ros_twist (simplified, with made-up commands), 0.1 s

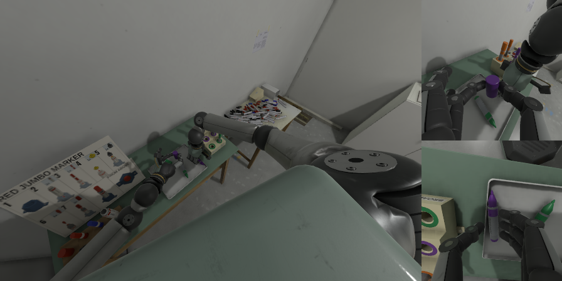R 521 -135 53, 9 2 -100, -47 88 -2, 26, tips 0 -22 145, 23 21 147, 0 21 147, -23 21 147. L 495 -19 202, 71 -57 -41, -58 -81 11, 18, tips 0 19 145, 23 -77 145, 0 -16 146, -23 -77 145. Base. Camera 120 -31 806, 52 -25 -82, -43 -90 0

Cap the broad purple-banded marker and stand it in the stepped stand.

right_twist: {linear: {x: 0.002, y: 0.009, z: -0.051}, angular: {x: 0.00, y: 0.00, z: 0.00}}
right_gripper: {position: 0.026}
right_thumb: {thumb_x: 0.000, thumb_y: 0.000, thumb_z: 0.000}
right_index: {index_x: 0.000, index_y: 0.000, index_z: 0.000}
right_middle: {middle_x: 0.000, middle_y: 0.000, middle_z: 0.000}
right_ring: {ring_x: 0.000, ring_y: 0.000, ring_z: 0.000}
left_twist: {linear: {x: 0.000, y: 0.000, z: 0.000}, angular: {x: 0.00, y: 0.00, z: 0.00}}
left_gripper: {position: 0.003}
left_thumb: {thumb_x: 0.000, thumb_y: 0.000, thumb_z: 0.000}
left_index: {index_x: 0.000, index_y: 0.000, index_z: 0.000}
left_middle: {middle_x: 0.000, middle_y: 0.000, middle_z: 0.000}
left_ring: {ring_x: 0.000, ring_y: 0.000, ring_z: 0.000}
cmd_vel: {linear: {x: 0.000, y: 0.000}, angular: {z: 0.00}}
